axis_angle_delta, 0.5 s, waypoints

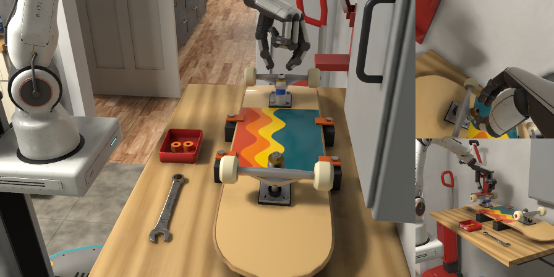R 643 198 169, 4 -20 -98, 98 -16 8, 31, tips 21 37 177, 34 89 178, 9 90 178, -14 57 94, -30 55 84. Base. Camera 647 -903 573, -16 85 -50, 99 16 -4

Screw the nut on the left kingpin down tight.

position: -0.2 -0.2 -0.6; rotation: -0.02 0.17 0.98 16.3; gripper: 2.0; thumb: 0.1 1.1 -0.1; index: 0.0 -0.3 0.0; middle: 0.0 -0.3 -0.1; ring: -0.1 0.0 -0.1; little: 0.0 0.1 -0.1
base: 0.0 0.0 0.0
